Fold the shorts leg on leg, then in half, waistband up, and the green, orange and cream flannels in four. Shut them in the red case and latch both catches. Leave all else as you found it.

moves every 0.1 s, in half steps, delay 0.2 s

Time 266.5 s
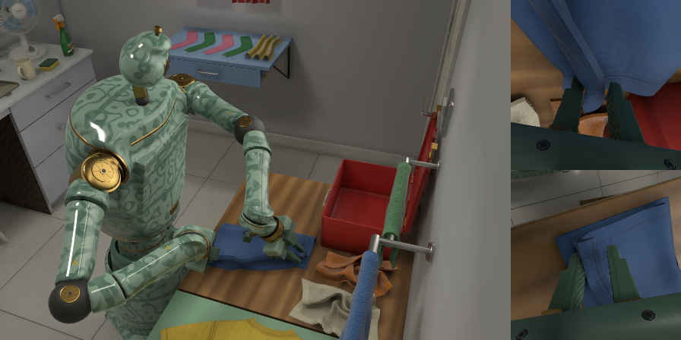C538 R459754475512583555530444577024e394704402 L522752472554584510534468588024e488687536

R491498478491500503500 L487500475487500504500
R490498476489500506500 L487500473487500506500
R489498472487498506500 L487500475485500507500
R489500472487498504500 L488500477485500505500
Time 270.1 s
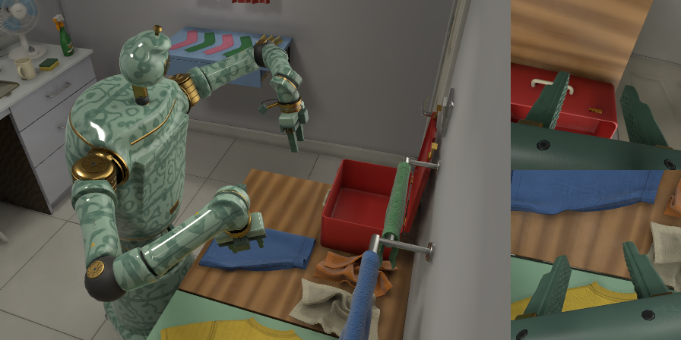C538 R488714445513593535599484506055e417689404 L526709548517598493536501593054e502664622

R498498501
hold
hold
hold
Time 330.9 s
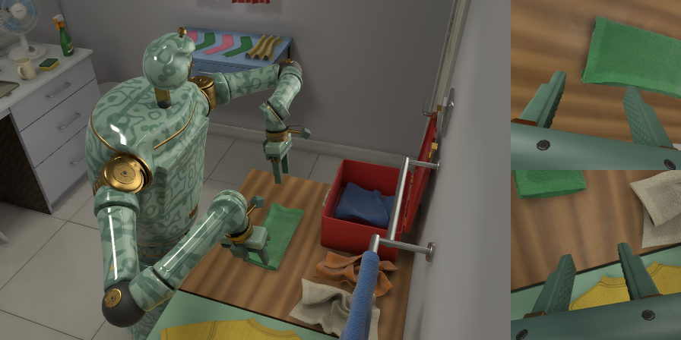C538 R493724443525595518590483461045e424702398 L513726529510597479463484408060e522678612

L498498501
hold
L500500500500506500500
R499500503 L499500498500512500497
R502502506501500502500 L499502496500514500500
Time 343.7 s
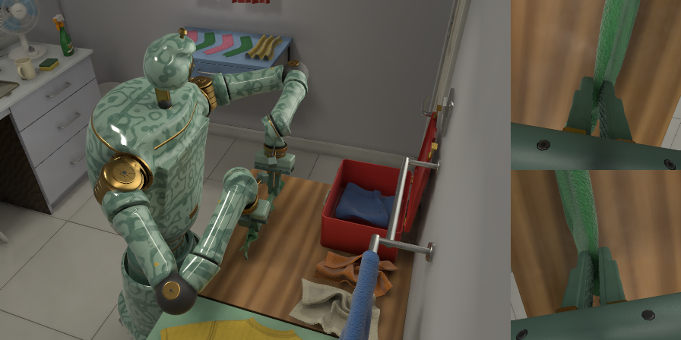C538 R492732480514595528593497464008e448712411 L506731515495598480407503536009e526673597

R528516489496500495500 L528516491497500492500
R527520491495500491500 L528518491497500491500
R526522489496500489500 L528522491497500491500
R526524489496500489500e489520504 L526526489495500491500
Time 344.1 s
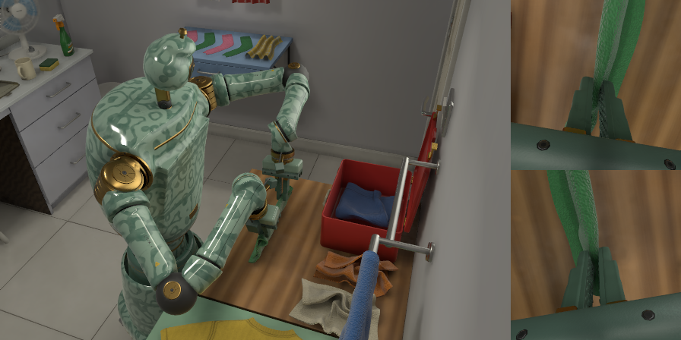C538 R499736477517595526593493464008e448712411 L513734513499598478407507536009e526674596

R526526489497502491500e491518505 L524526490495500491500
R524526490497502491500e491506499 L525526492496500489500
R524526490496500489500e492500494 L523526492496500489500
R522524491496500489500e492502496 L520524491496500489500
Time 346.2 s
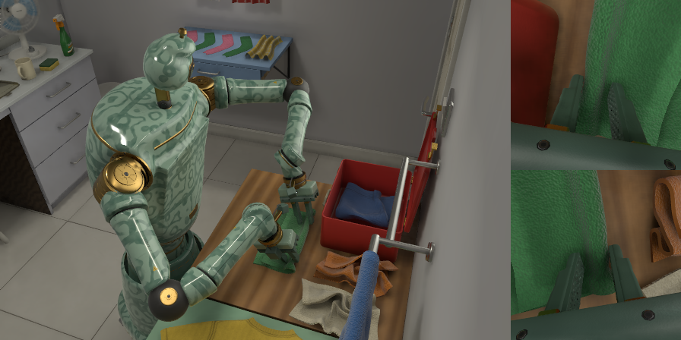C538 R517754470541590517588467466028e443718411 L531753506523592469412533534028e527685593

R496478501501500502500 L496478501
R492470501501500504500 L495470504501500502500
R490466501501500504503 L492466507501500504503
R488470502 L490472509
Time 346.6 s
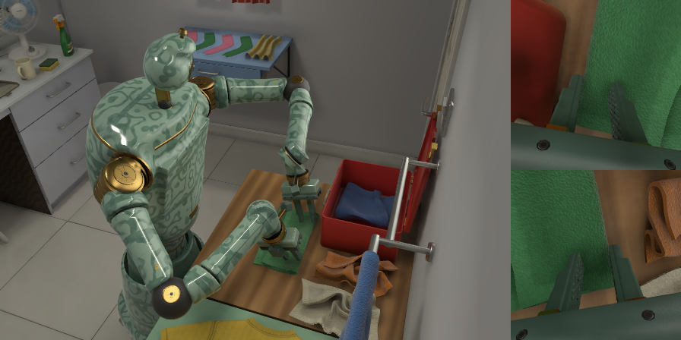C538 R518751470538591518589470465028e445716411 L531750506520593470411530534028e527684593

R484478501501500504500 L487480511503500503500
R474488504501502508500 L480488515504500505500
R464496506499504511500 L472496524505498509500
R454500507498504513500 L463498533506498511500
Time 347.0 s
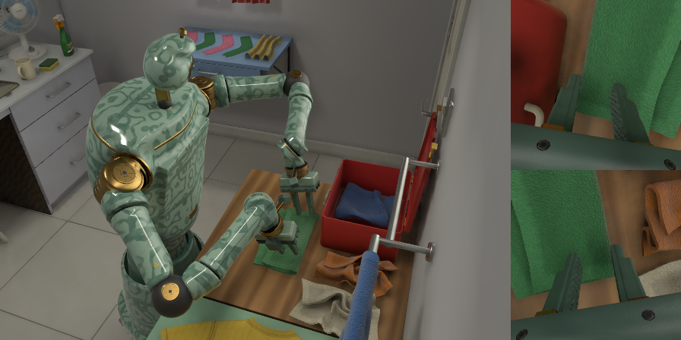C538 R515745470536592519590473465031e445712410 L529744508518594471410527534031e527680595

R446500507499504515500 L457498537508498510500
R446500507501504515500 L457498537508496510500
R451500506500504513500 L460500532508496510500e497490516
R460506505499502509500 L468506525504500507500
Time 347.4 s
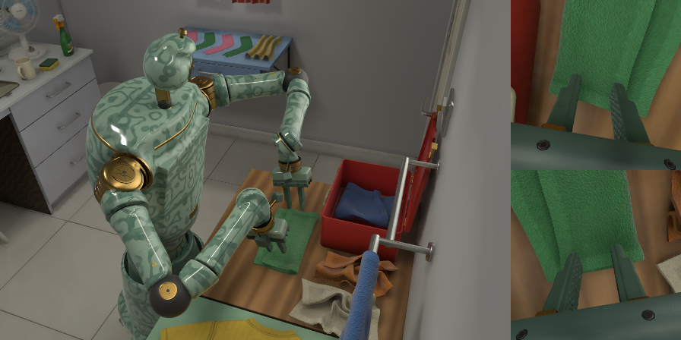C538 R505745471527595517591481462031e444711408 L522743514511596475408520534031e526679599

R468514504 L475514519
R472522505e480520498 L477522518
R474526504 L480526515
R482522502 L483522512
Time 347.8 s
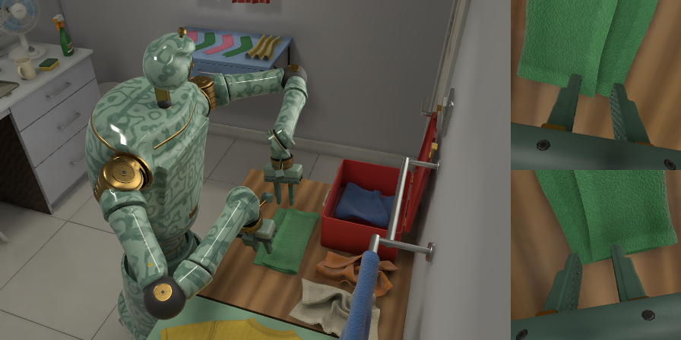C538 R496747473522596517591486461031e442711407 L514745520507597479407514534031e525679602

R488516502 L488516508
R492508503 L495508504
R498502501
hold
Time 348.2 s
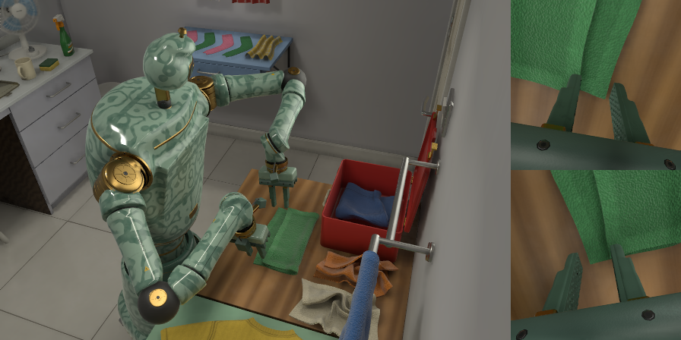C538 R492752473522596517591486461031e438714407 L511750523507597479407514534031e525682603

hold
R498506501501498502500 L498506501501500504500
R498512501504498505500 L499512503502500506500
R499520503504498507500 L497520505502502506500
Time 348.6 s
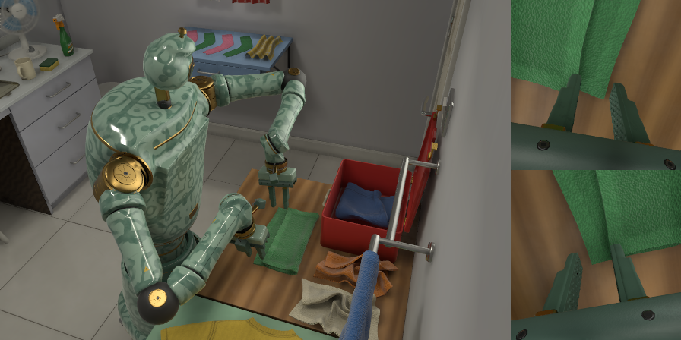C538 R492752473522596517591487461031e438714407 L511751523507598479407514534031e525682603

R499524503503498508500 L498524507503502508500
R499520503503498508500 L500520506503500508500
R501514502502500506500 L499514504504500505500
L499506503
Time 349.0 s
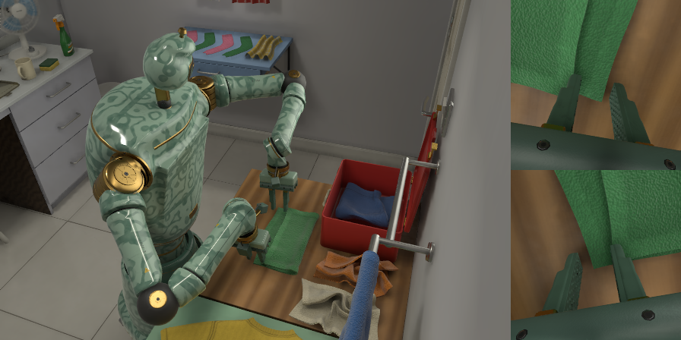C538 R491756474516597520592492462031e437716408 L511755524501598481407508535031e525684604

L499504503501500502500
R500506500
L498502501
R500506500501500502495 L498502501501500502495
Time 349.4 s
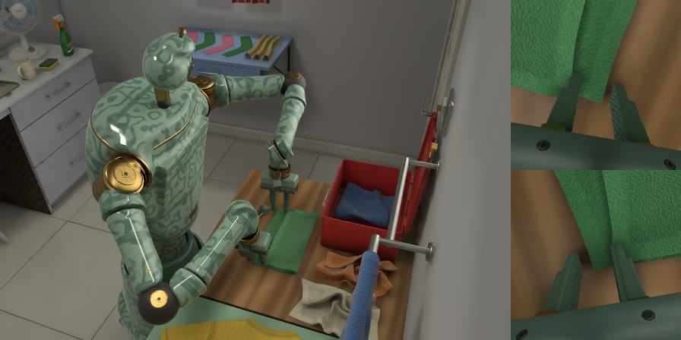C538 R492758474514597520592494462031e438717408 L511756524499598482407506535031e525685603

L500502500
R502506499501500502495 L502502499500500500491
R502506499 L504502499
R502506499501500502497 L504504499501500502496
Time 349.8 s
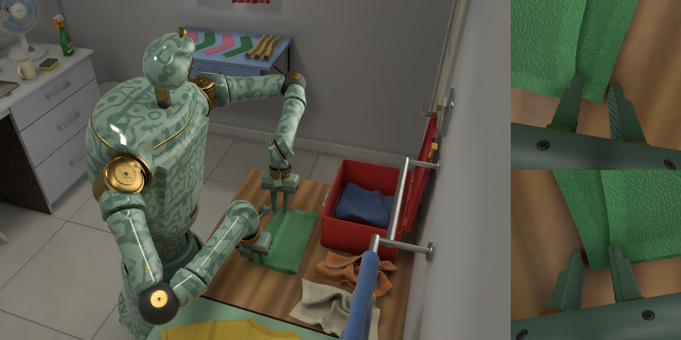C538 R492758474514597520592494462026e438717408 L511756524499598482407505535026e525685604

R504506499 L504504499
R504506499501500502495 L504502499502500499496
L506504498
R504506499500500500496 L504504499500500500496
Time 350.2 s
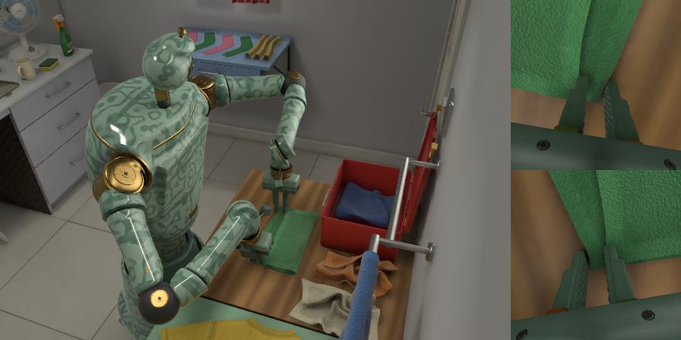C538 R492757473514597520593494462019e438716408 L511756524498598482407505535018e525685603

L504504499
R504506499501500502497 L504504499501500502497
R506508498 L506504498
R504508499 L504504499500500500503
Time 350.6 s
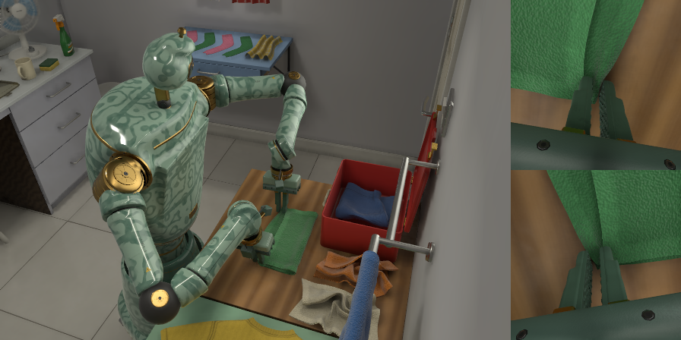C538 R493757473514597520593494463010e438716408 L512756524499598482407506535010e525685603

R504508499500500500503 L504504499
hold
R501508497500500500497 L502504499500500500497
hold
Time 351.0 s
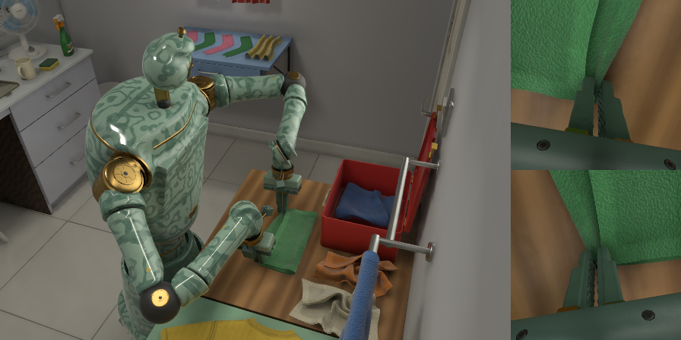C538 R494757473514597521593495463006e439716408 L513756524499598482407505535006e525685603

hold
hold
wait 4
R502500499 L502496499
R504490499 L504486499
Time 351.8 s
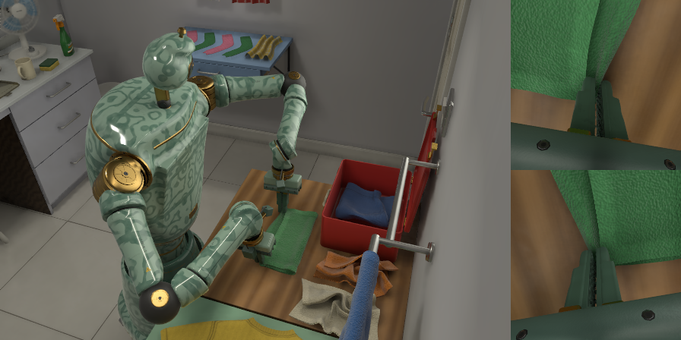C538 R494757473514597521593494463004e438716408 L513756523499598482407506535004e525685603

R504474499 L508472497
R504458499 L508458497
R503448497 L506448498
R505444496 L506444498
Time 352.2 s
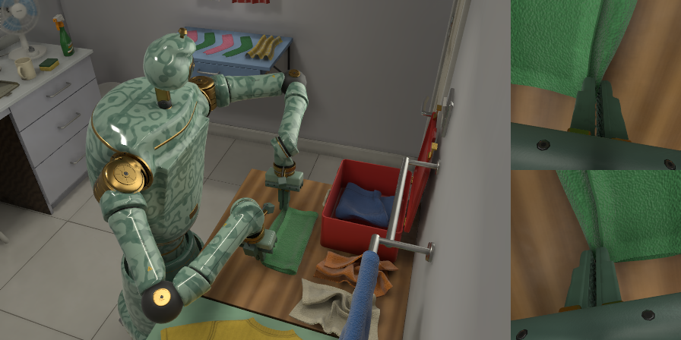C538 R495753473514597521593495463003e440715408 L514752523499598482407505535004e525683603

R504444499 L506444498
R500444500 L504444499
R498446501 L500446500
R496446501e517476501 L494446502
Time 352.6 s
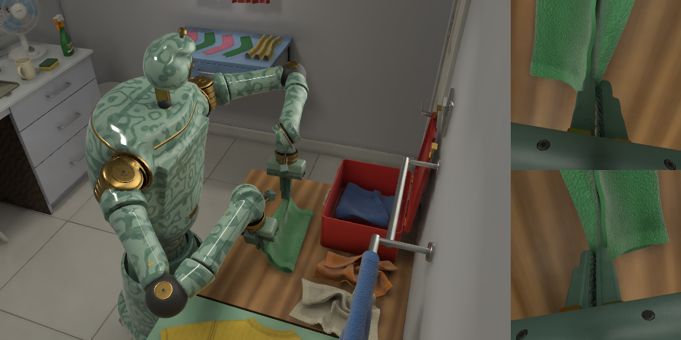C538 R496741472514597521593495463003e443708407 L515740523499598482407505535004e525677604

R491444503e515476501 L491444503
R487442504498500501500e515470501 L489440504
R485440505 L485440505
R484442508 L483442506
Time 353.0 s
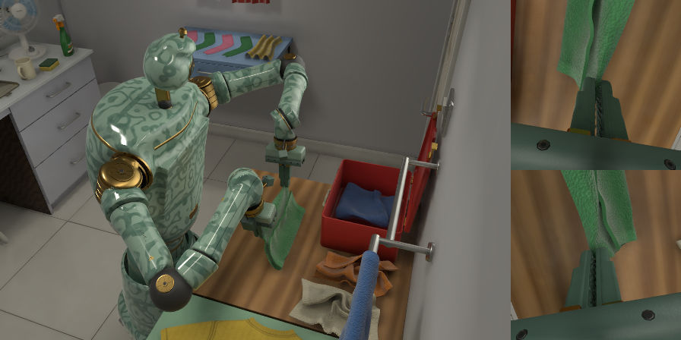C538 R495729472514597521593495463003e447702407 L514727523499598482407505535004e524670605

R482446508 L484446508
R481448506 L484448508
R477452508 L479450507
R476454510 L475452508
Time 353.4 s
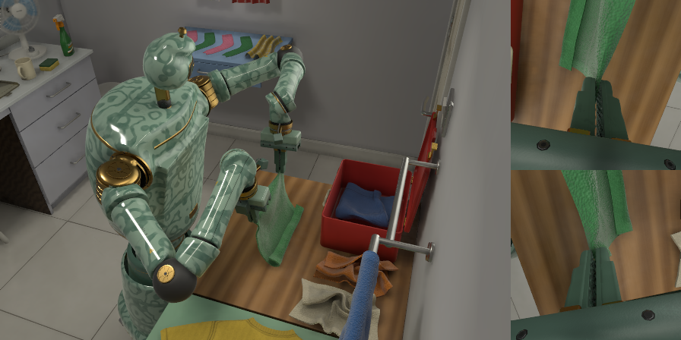C538 R491716474514597520593495463003e450695407 L511714525499598482407505535004e522663606

R472452511 L472452511
R468452513 L468452513
R466454513 L466454513
R466458511e516482510 L466458513
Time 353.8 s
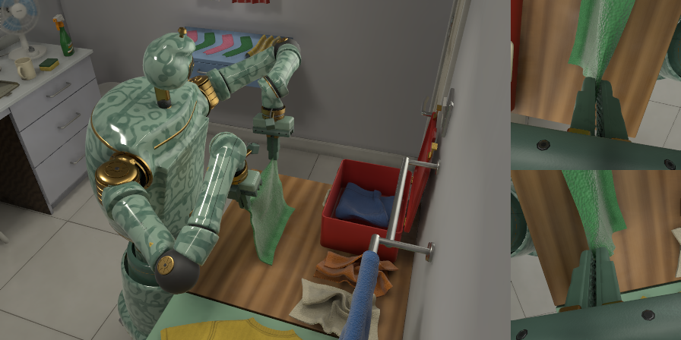C538 R485705476514597520593495463003e452688407 L505704527499598482407506536004e520658607

R470464510e516486511 L470464512
R474470511e511480507 L473468509e489478504
R482478508 L481476506
R487486504 L487486504
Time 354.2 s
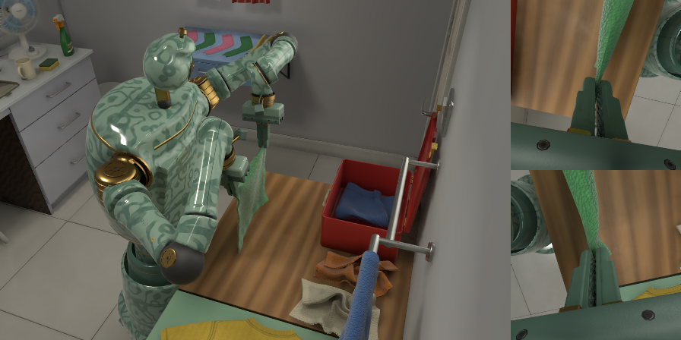C538 R479696479514597521593495463003e455683409 L498695529499598482407505536004e518653608

R492492503 L494494502
hold
hold
R500500500
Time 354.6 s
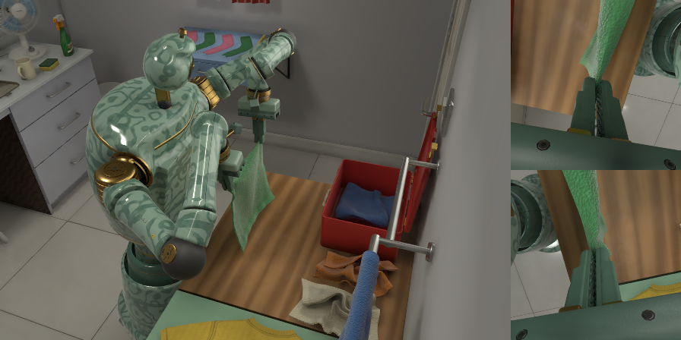C538 R476694480514597521593495463003e456681410 L496692530499598482407505536004e517650609

hold
hold
hold
hold
